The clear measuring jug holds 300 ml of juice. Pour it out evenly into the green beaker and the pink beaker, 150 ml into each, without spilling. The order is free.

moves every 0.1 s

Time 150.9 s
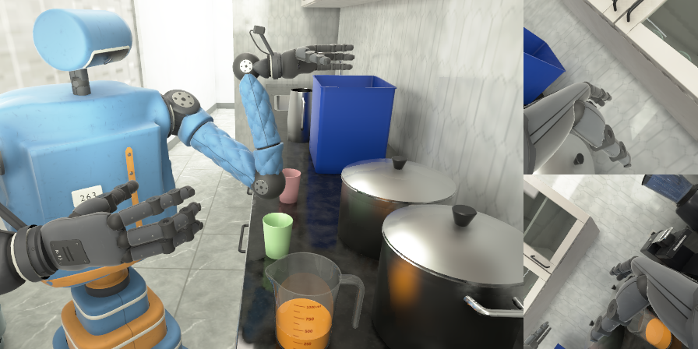C523 R465553360559486579579489439096t517487622i529606624m506607625r482607621e361611362 L544520480580498439440509421096t517513622i529394624m506393625r482393621e504600478

R499499501 L499499501
Lt500501499i500498499
Lt500508497i501491496m500495498r500498499
Lt500516492i502484491m500490494r499492495
Lt500520488i502479485m500481487r498485490
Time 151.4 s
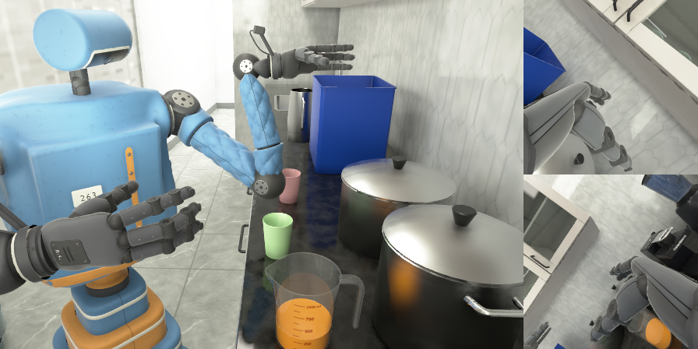C523 R465553360559486579579489439096t517487622i529606624m506607625r482607621e361611362 L544521480580498439440509421096t517520619i530388621m506389622r482390620e504600478

Lt500517488i502483487m500481486r498483488
hold
Lt500504495i501495494m500493494r499492494
Lr499494495
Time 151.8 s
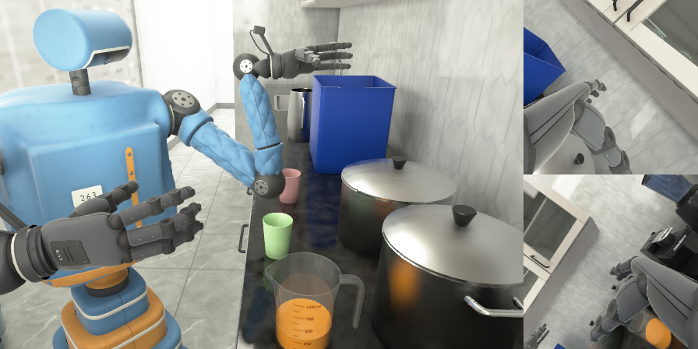C523 R465553360559486579579489439096t517487622i529606624m506607625r482607621e361611362 L544521480580498439440509421096t517536608i532371608m506370609r480374608e504600478

R499498501 Li500501501m500501501r500498498
L498499496500501500500t500495503i499505504m500505504r501505504
L498499489501503501500t500495504r501505504
L497501479502507502500t500496505i499506505m500505504r501505504
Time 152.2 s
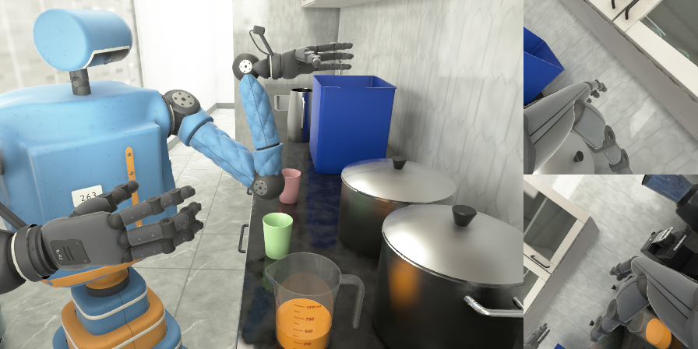C523 R465553360559486579579489439096t517487622i529606624m506607625r482607621e361611362 L544521478578499438438509422096t517533609i531374610m506373611r480375609e503600477

L496503469503510503500t500496505i499504504m500505504r500504504
L494505462503512503500t500496504i499504504m500505504e493504491
L492508458504513503500t500496503i500502501m500501501e497506501
L490511457504514504500t500488506i500506502m500503500e495507499
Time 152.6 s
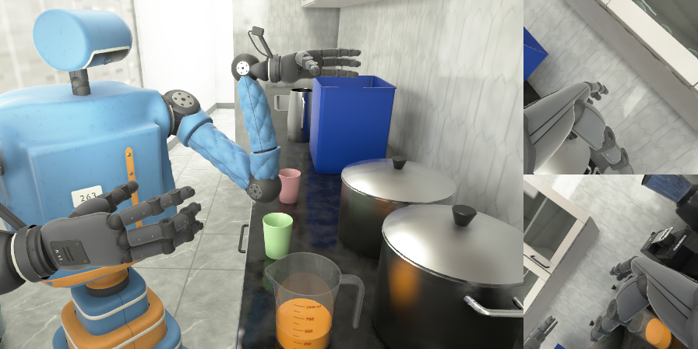C523 R465553359559486579579489439096t517487622i529606624m506607625r482607621e361611362 L541524461566506425425510435096t517528614i531379614m506378615r481379612e501601474

L489513458504514504500t500499501i500502501m500501500e495507500
L487515458504514504500t500497501i500504502m500503501e495508502
L485517460504514504500t499493503i500507503m500504502e497509506
L483518462504514504500t499488505i500508503m500505502e496510506
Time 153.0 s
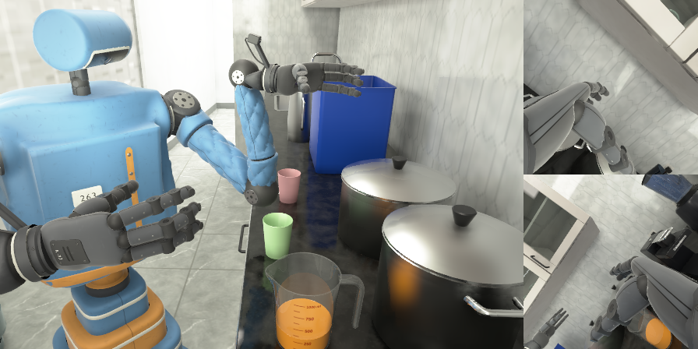C523 R465553360559486579579489439096t517487622i529606624m506607625r482607621e361611362 L535532441548515414412508453096t517522618i530385617m506381616r481379613e499604474

L483520463504514504500t500506497i500495498m500498500e493511502
L482522464504515504500i501492497e494512506
L480523466504514504500e493512505
L479524469504513504500e494511508
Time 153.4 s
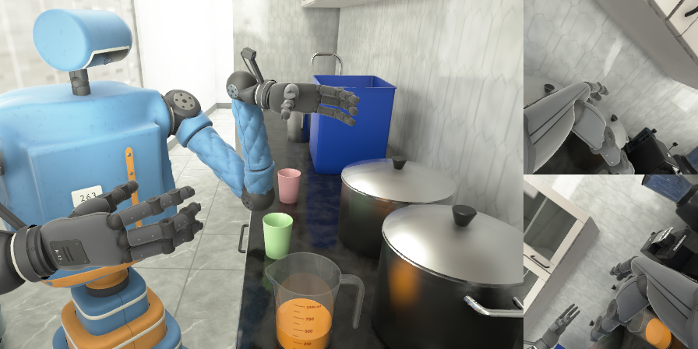C523 R465553360559486579579489439096t517487622i529606624m506607625r482607621e361611362 L527542424528523407404505473096t517526616i531380615m506379616r481379613e496609476

L479524471504513503500e495511510
L482522477504511503500e493512506
L484519482503509503500e491511502
L487514486502507502500
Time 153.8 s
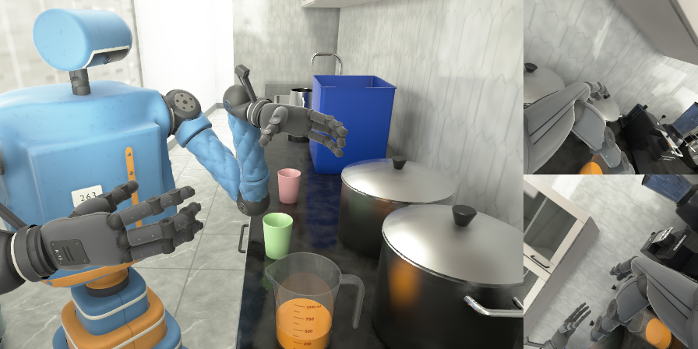C523 R465553360559486579579489439096t517487622i529606624m506607625r482607621e361611362 L518553413510529405401501490096t517527615i531380615m506379616r481379613e493614479

L490510491501505501500
L494506496501503501500
L498501499
hold
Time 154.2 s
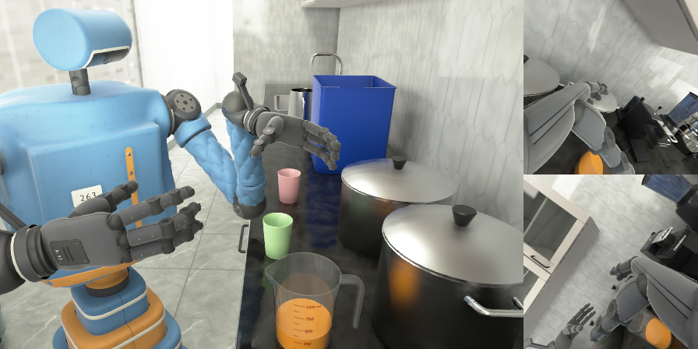C523 R465553360559486579579489439096t517487622i529606624m506607625r482607621e361611362 L515556410505531405400500495096t517527615i531380615m506379616r481379613e491616479

hold
hold
hold
L499498502
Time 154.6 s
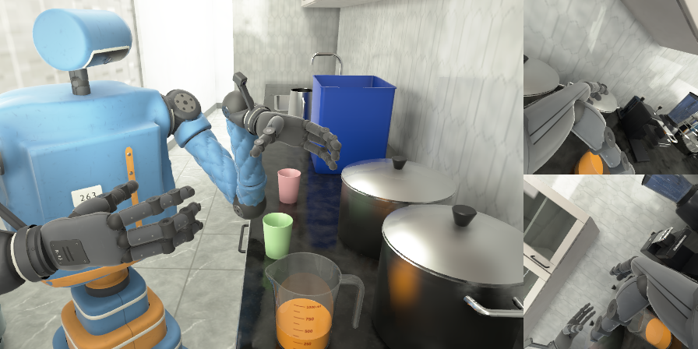C523 R465553360559486579579489439096t517487622i529606624m506607625r482607621e361611362 L515556410505531405400500495096t517527615i531380615m506379616r481379613e491616479

L499497502
L499497502
hold
hold
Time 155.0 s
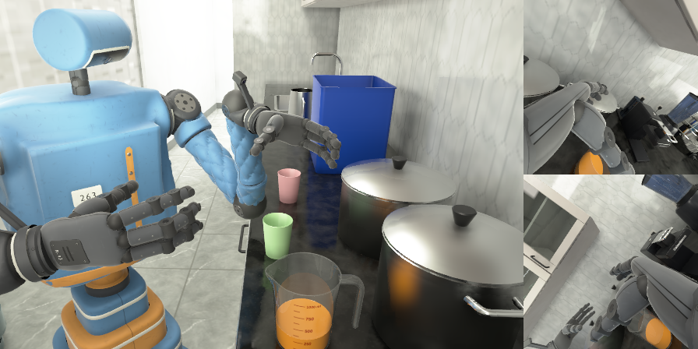C523 R465553360559486579579489439096t517487622i529606624m506607625r482607621e361611362 L515556410505531405400500495096t517527615i531380615m506379616r481379613e492615479

hold
R499497501
R499494501e500495500 Le497501504
R499491502e499491500 L499500501e495500507
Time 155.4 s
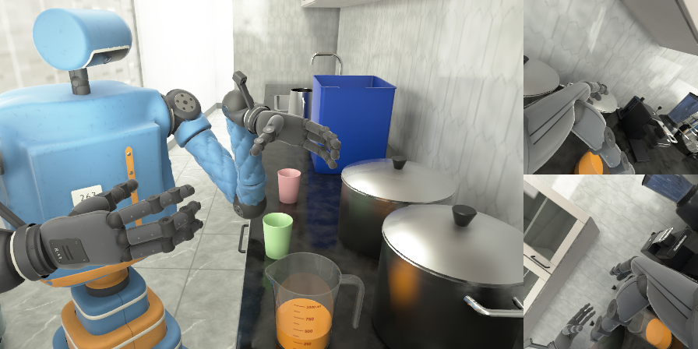C523 R465552359559486579579489439096t517487622i529606624m506607625r482607621e361610362 L515556410505531405400500495096t517527615i531380615m506379616r481379613e491615479

R498489502e499488501 Le493499510
R499488501e500486501 Le492498511
R499485501e500484502 Le491497512
R499483501e501482502 Le489496514
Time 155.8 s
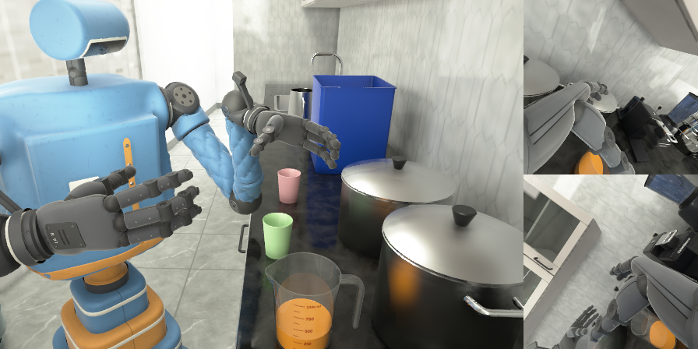C523 R465547360559486579579489439096t517487622i529606624m506607625r482607621e360603362 L515556410505531405400500495096t517527615i531380615m506379616r481379613e488614484

R499482501e501480502 Le488495515
R500481502e501479502 Le487494516
R500479501e501478502 Le487493516
R499478501e501477502 Le487492516
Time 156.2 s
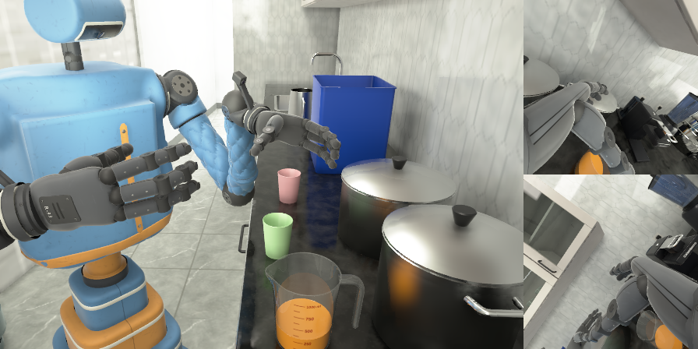C523 R465538360559486579579489439096t517487622i529606624m506607625r482607621e359594363 L515556410505531405400500495096t517527615i531380615m506379616r481379613e483611491

R499478501e501477502 Le487491516
R499478501e501477502 Le487490516
R500478501e501477502 Le487489515
R500479501e501478502 Le487488514
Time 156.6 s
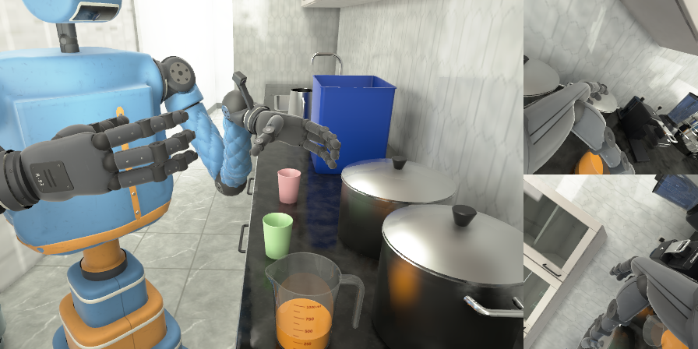C523 R465529360559486579579489439096t517487622i529606624m506607625r482607621e359584364 L515556410505531405400500495096t517527615i531380615m506379616r481379613e477606498

R499480501e501479503 Le488488514
R499481501e501479503 Le489487513
R499482501e501480502 Le490487512
R500484501e501483502 Le491489510
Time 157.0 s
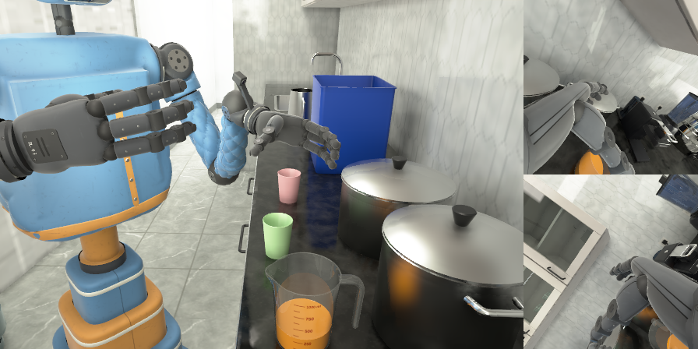C523 R465521360559486579579489439096t517487622i529606624m506607625r482607621e359574365 L515556410505531405400500495096t517527615i531380615m506379616r481379613e472601504

R500487501e501486501 L500498501e493491507
R499489501e501488501 Le495492505
R499490501e501491500 L499498501
R499493501e501494500
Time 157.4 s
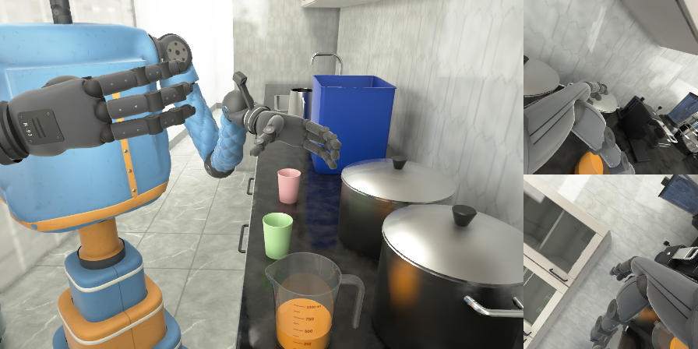C523 R465516360559486579579489439096t517487622i529606624m506607625r482607621e359569365 L515556410505531405400500495096t517527615i531380615m506379616r481379613e469597507

R499496501
hold
hold
hold
L501505502
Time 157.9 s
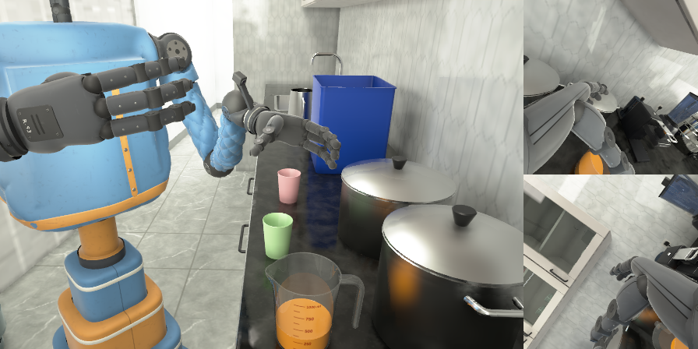C523 R465516359559486579579489439096t517487622i529606624m506607625r482607621e358569365 L515556410505531405400500495096t517527615i531380615m506379616r481379613e469597507

L503515502
L503526500500501500500
L503535499
L503543497
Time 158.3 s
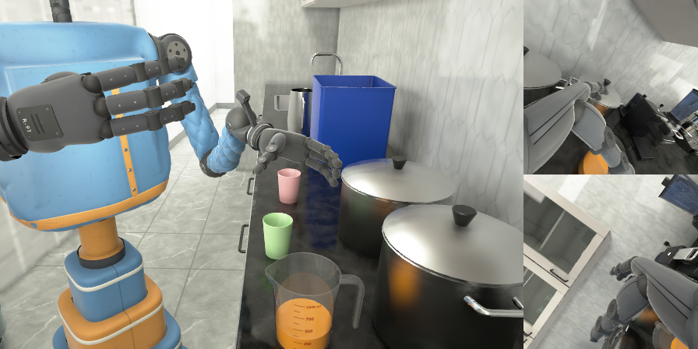C523 R465516360559486579579489439096t517487622i529606624m506607625r482607621e358569365 L517567410504531405400500496096t517527615i531380615m506379616r481379613e464599513

L502547496e482506512
L501549495e483505509
L501548495e488503507
L500544495e494501505
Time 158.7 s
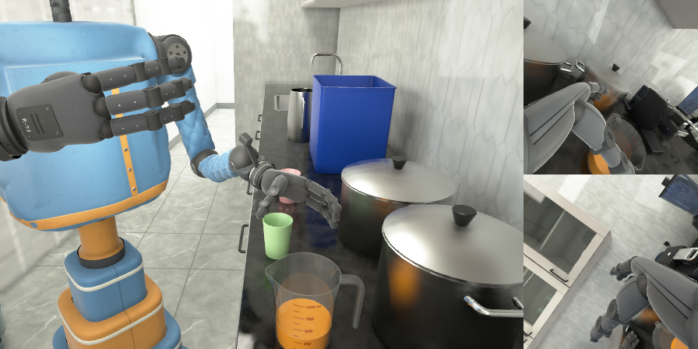C523 R465516360559486579579489439096t517487622i529606624m506607625r482607621e358569365 L518589407504531405400500496096t517527615i531380615m506379616r481379613e457601517

L500539495e494501501
L500532496e496501498
L499526497e499501498
L499519498500500500500e499501497
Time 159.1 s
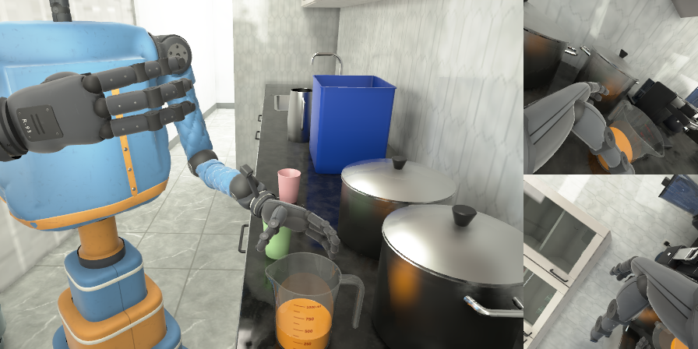C523 R465516359559486579579489439096t517487622i529606624m506607625r482607621e358569365 L518605405504531405400500496096t517527615i531380615m506379616r481379613e455602518

L500513499e498501496
L500506500e499500497
hold
hold
hold
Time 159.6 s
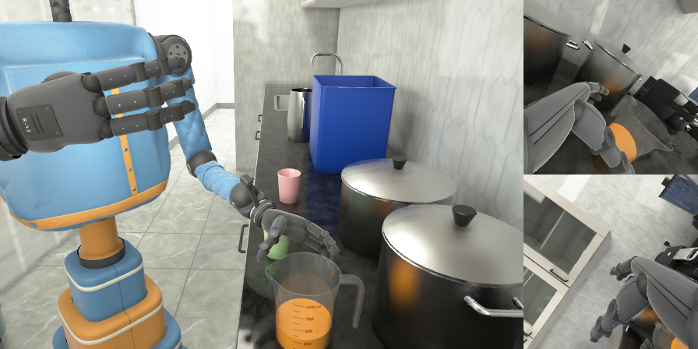C523 R465516360559486579579489439096t517487622i529606624m506607625r482607621e358568365 L518609404504531405400500496096t517527615i531380615m506379616r481379613e454602517

L500500494
L500503487
L500505481
L500506479
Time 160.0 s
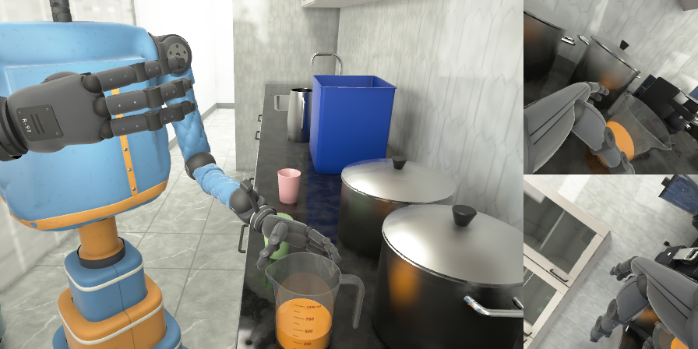C523 R465516359560486579579489439096t517487622i529606624m506607625r482607621e358569365 L518611399504531405400500496096t517527615i531380615m506379616r481379613e454602511

L500506479
L500506481
L500505483
L500505485
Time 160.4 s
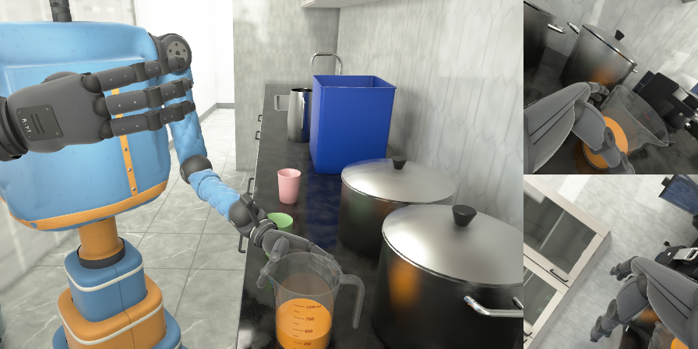C523 R465516359559486579579489439096t517487622i529606624m506607625r482607621e358568365 L518614390504531405400500496096t517527615i531380615m506379616r481379613e452601501

L501503487
L501502490
L500502493
L499501495
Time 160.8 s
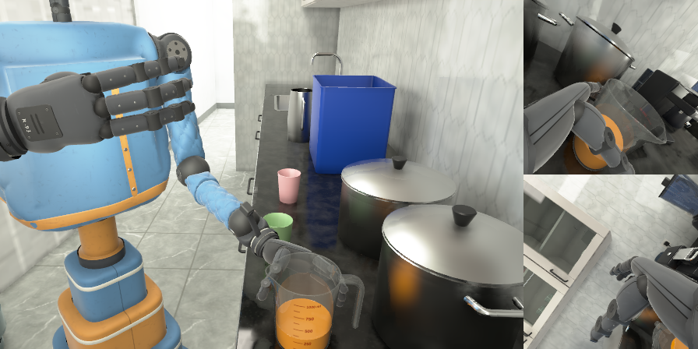C523 R465516359559486579579489439096t517487622i529606624m506607625r482607621e358569365 L518616384504531405400500496096t517527615i531380615m506379616r481379613e451600495

hold
hold
L500499501
hold
Lt500497501i500503502m500502502r500505503
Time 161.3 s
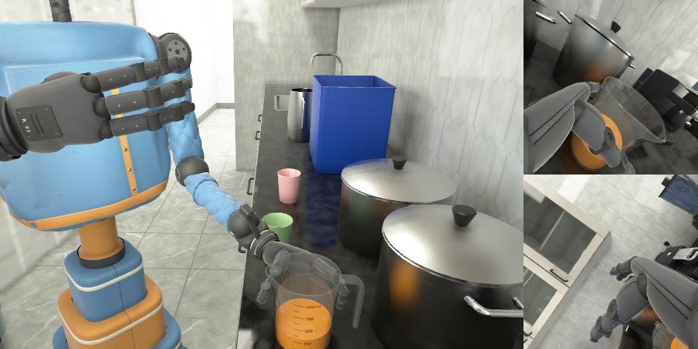C523 R465516359559486579579489439096t517487622i529606624m506607625r482607621e358569365 L518616384504531405400500496096t517527615i531380615m506379616r481379613e451600494

Lt500494502i499505504m500504504r501507504
Li499505504m500505504
Lt500495502i499505503m500506503r500504502
Lt500495502m500502500r500504503
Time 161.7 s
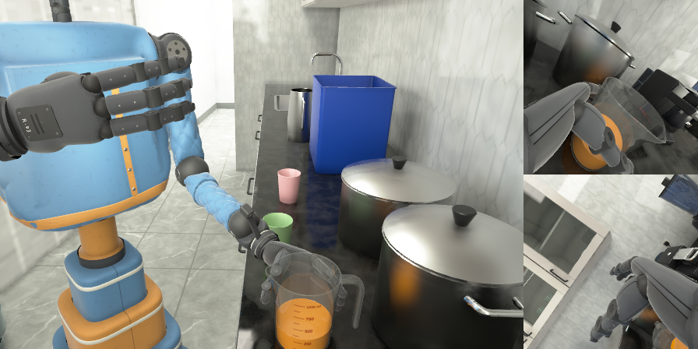C523 R465516359559486579579489439096t517487622i529606624m506607625r482607621e358569365 L519616384504531405400500496096t517522617i530385618m506385620r481386617e451600494

Lt500495502i500504501
Lt500493503i500504502m500501500r500504502
Lt500493503i500504502
Lt500492503i500505502
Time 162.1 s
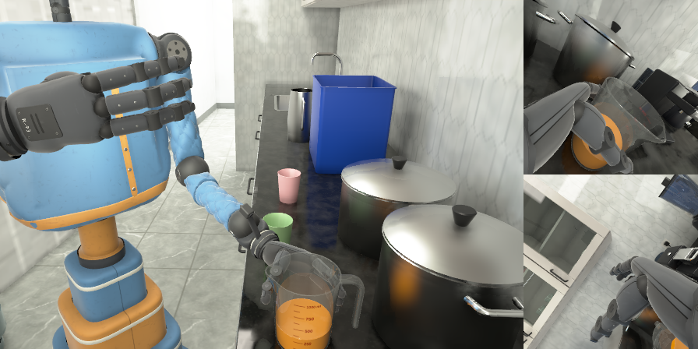C523 R465516359559486579579489439096t517487622i529606624m506607625r482607621e358569365 L518616384504531405400500496096t517520618i530385619m506386620r482390619e451600494

Lt500491503i500507503m500502501r500501501
Lt500490503m500502501r500501501
Lt500489504i500507503m500502501
Lt500488504i500508503m500502501
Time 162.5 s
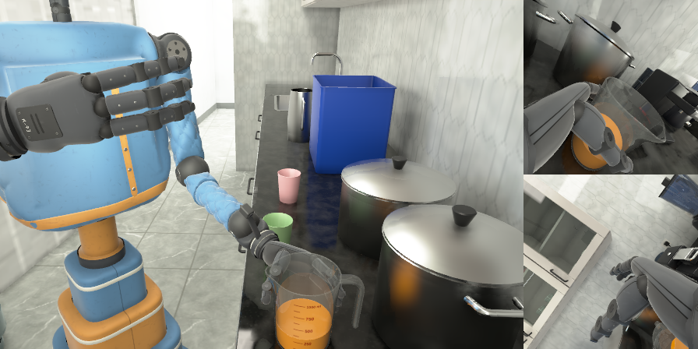C523 R465516359559486579579489439096t517487622i529606624m506607625r482607621e358569365 L518616384504531405400500496096t517520618i530386619m506388621r482391620e451600494

Lt500487504i500509503
Lt500485505i500509504m500502501r500501500
Lt500484505i500509504
Lt500483504i500510504m500502500
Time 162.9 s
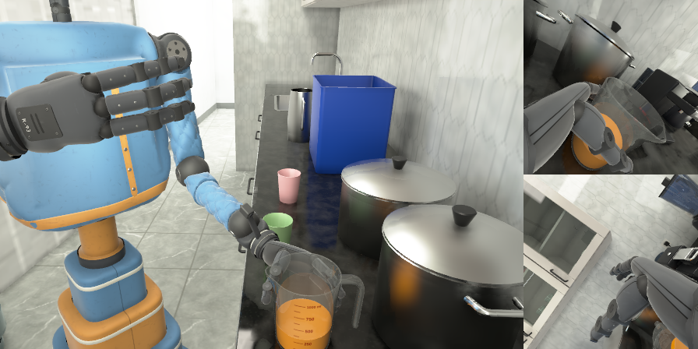C523 R465516359559486579579489439096t517487622i529606624m506607625r482607621e358568365 L518616384504531405400499496096t517519619i530386619m506390622r482392620e451600494

Lt500482505i499511504
Lt500482504i499512504m500502500
Lt500481505i499513505m500503501r500501501
hold
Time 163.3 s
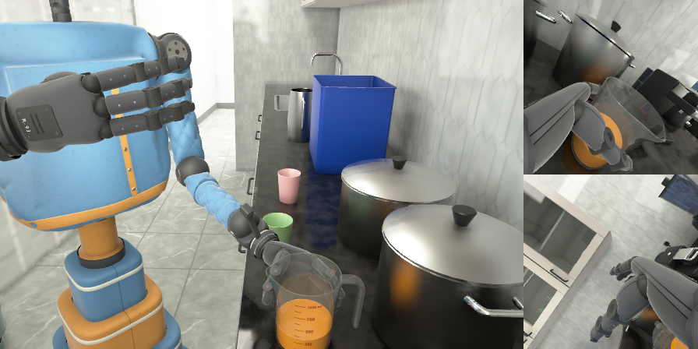C523 R465516359559486579579489439096t517487622i529606624m506607625r482607621e358568365 L518616384504531405400499496096t517518619i530386619m506390622r482392620e451600494

Lt500480505i499514505m500504501
Lt500478505i499514505
hold
Lt500476505i499515505m500504501
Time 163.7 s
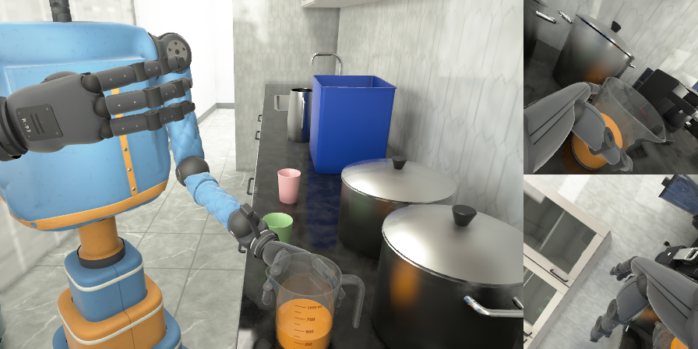C523 R465516359559486579579489439096t517487622i529606624m506607625r482607621e358568365 L518616384504531405400499496096t517518619i530387619m506390622r482392621e451600494

Lt500475505i499515505r500503501
Lt500474505i499516505m500505501
Li499517505m500506501
Lt500473505i499517506r500503501
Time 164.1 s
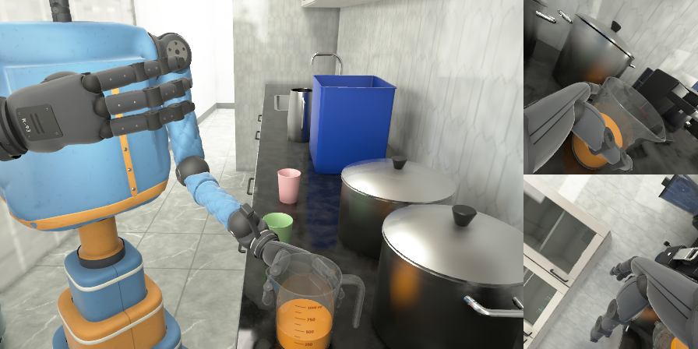C523 R465516359559486579579489439096t517487622i529606624m506607625r482607621e358568365 L518616384504531405400499496096t517517620i530388619m506390622r482392621e451600494

hold
Lt500471505i499518506m500507501r500504501
Li499520506r500504501
hold
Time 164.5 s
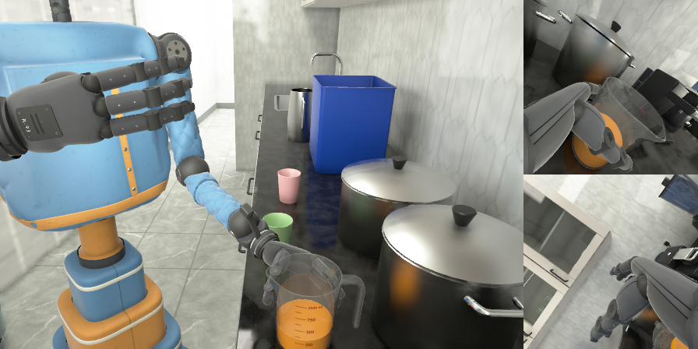C523 R465516359559486579579489439096t517487622i529606624m506607625r482607621e358568365 L518616384504531405400499496096t517517620i530387619m506390622r482392621e451600494

hold
L499493502500499499500i499518506
L498486503i499518506
L497475503499498499500i499518506m500508502r500504501e501501502
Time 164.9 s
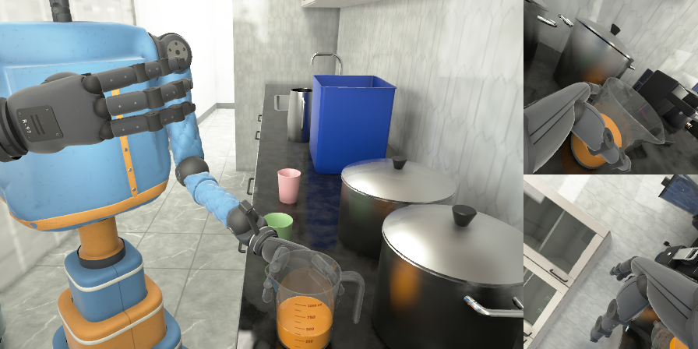C523 R465516359559486579579489439096t517487622i529606624m506607625r482607621e358569365 L518613384505531405400500495096t514517620i530387619m506390622r482392621e451600495

R499498502 L496467504499497499500t504472505i499519506r500506502e501500502
L495461508500495498500e505500506
L494456512500493498500e512500510
L493455518499492497500i499519506r500505501e516500513
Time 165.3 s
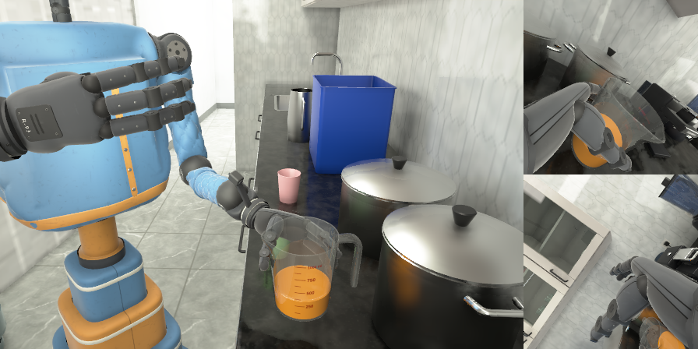C523 R465516359559486579579489439096t517487622i529606624m506607625r482607621e358568365 L516596388514531406401502486096t515517620i530387619m506390622r482392621e453600498

L493455524499490496500e517499515
L493460532500488495500e518498519
L493465539501487494500t504472505i499519506m499508501r500506502e520497522
L494474544501486493500e512499523
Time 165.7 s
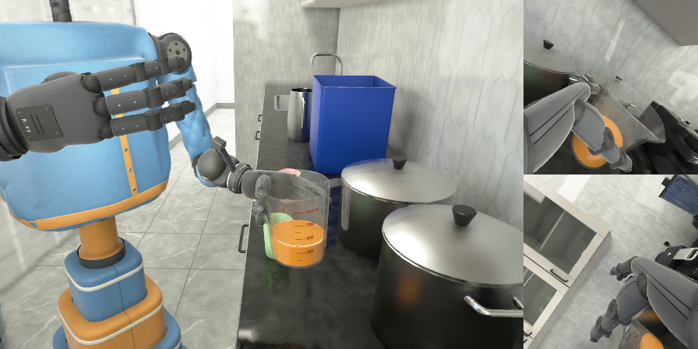C523 R465516359559486579579489439096t517487622i529606624m506607625r482607621e358568365 L514580403534530411406510467096t516517620i530387619m506390622r482392621e460600507

L495481547501486493500e498503522
L495487549502486493500t503473505i499519506r499504501e489505523
L496492551503485492500e486504525
L497498551503485492500e485503527
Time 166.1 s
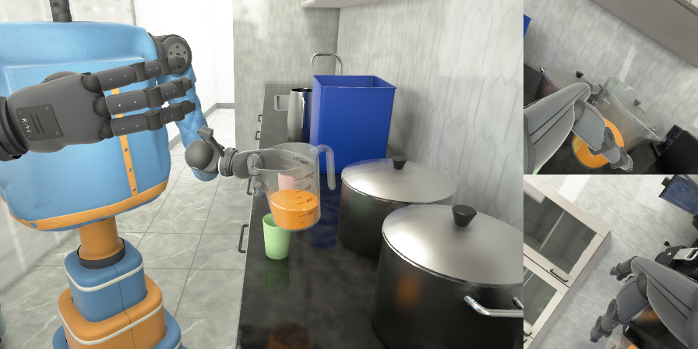C523 R465516359559486579579489439096t517487622i529606624m506607625r482607621e359568365 L513576426556528422417521448096t517517620i530387619m506391622r482393621e456602518

L498501551503486492500e486501529
L499504551505486492500i499519506m499508502r499504501e487500530
L500506550506485492500i499519506m499508502r499505501e488498529
L501509547506485491500i499519506m499508502r499505501e490496527
